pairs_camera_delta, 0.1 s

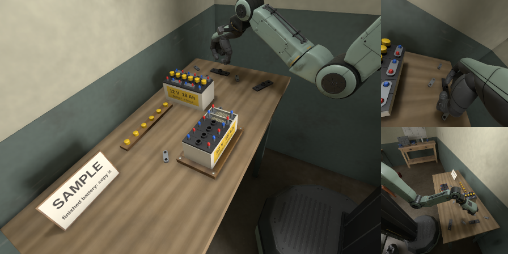R 127 -279 892, 5 73 68, -43 -60 68, 13, tips 22 34 129, 23 79 130, 8 52 89, -13 48 79. Base. Camera 539, -9 -71 -70

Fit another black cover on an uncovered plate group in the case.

position x=+9 y=-18 z=+56 rotation rx=+0.6 ry=+0.6 rz=+0.0 thumb thumb_x=+0 thumb_y=-1 thumb_z=+0 index index_x=+0 index_y=+0 index_z=+0 middle middle_x=+0 middle_y=+0 middle_z=+0 ring ring_x=+0 ring_y=+0 ring_z=+0 | base forward=+0 left=+0 turn_left=+0.0
